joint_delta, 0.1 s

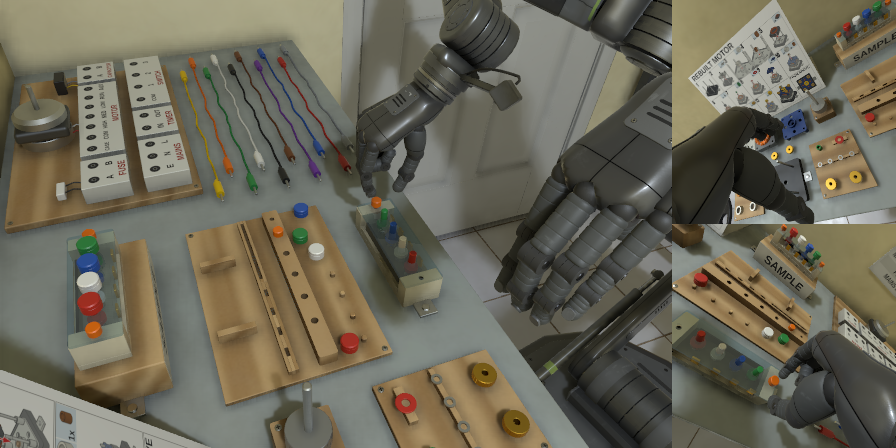R joints 132 70 -118 129 -118 72 -105, 470 -293 69, 3 -1 -100, 98 -20 3, 12, tips 15 27 124, 15 66 126, 7 43 72, -10 40 66, -22 40 59. L joints 115 17 -71 93 -111 103 -110, 531 12 240, 0 0 -100, -100 0 0, 96, tips 15 12 123, 21 -106 124, 4 -106 125, -13 -107 122, -28 -104 102. Torso joints 177. Camera 825 158 517, -39 -63 -67, -86 51 2

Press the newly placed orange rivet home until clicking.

R497509499504512496482501t500500500i500500500m499500501r500500500l501500500
